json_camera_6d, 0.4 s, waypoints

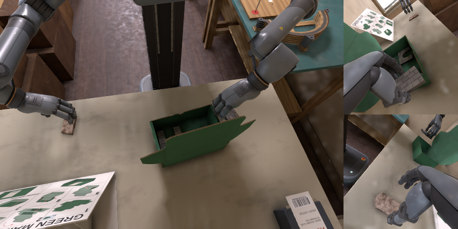R -411 -2 719, -1 46 89, 100 -2 2, 75, tips 17 1 124, 28 92 125, 6 93 124, -17 93 121. L 185 -26 682, -2 46 89, 90 -38 22, 39, tips 16 -16 123, 26 -71 125, 6 -72 125, -15 -71 121. Base. Camera 1520, 1 -46 -89
{"right": {"position": [-0.411, -0.002, 0.719], "rotation": [-0.027, -0.885, 0.464, 1.000, -0.017, 0.024], "gripper": 0.075, "thumb": [0.017, 0.001, 0.124], "index": [0.028, 0.092, 0.125], "middle": [0.006, 0.093, 0.124], "ring": [-0.017, 0.093, 0.121]}, "left": {"position": [0.185, -0.026, 0.682], "rotation": [-0.442, -0.802, 0.403, 0.897, -0.384, 0.219], "gripper": 0.039, "thumb": [0.016, -0.016, 0.123], "index": [0.026, -0.071, 0.125], "middle": [0.006, -0.072, 0.125], "ring": [-0.015, -0.071, 0.121]}, "base": [0.000, 0.000, 0.000]}

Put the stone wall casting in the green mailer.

{"right": {"position": [-0.411, -0.002, 0.719], "rotation": [-0.027, -0.885, 0.464, 1.000, -0.018, 0.023], "gripper": 0.075, "thumb": [0.017, 0.001, 0.124], "index": [0.027, 0.093, 0.125], "middle": [0.006, 0.093, 0.124], "ring": [-0.016, 0.093, 0.121]}, "left": {"position": [0.107, 0.031, 0.673], "rotation": [-0.304, -0.848, 0.434, 0.952, -0.264, 0.152], "gripper": 0.024, "thumb": [0.017, -0.036, 0.120], "index": [0.025, -0.061, 0.123], "middle": [0.006, -0.065, 0.123], "ring": [-0.015, -0.068, 0.121]}, "base": [0.000, 0.000, 0.000]}
